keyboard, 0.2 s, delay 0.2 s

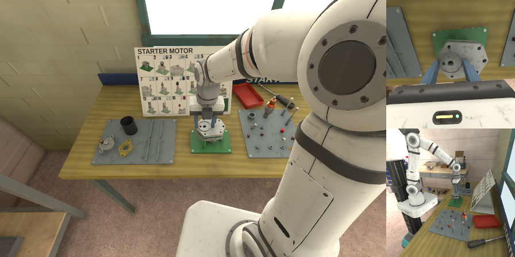R 43 496 406, 0 100 0, 100 0 1, 51. Camera 605, 0 79 62, 100 0 0

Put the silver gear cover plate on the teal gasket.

> f5 x11
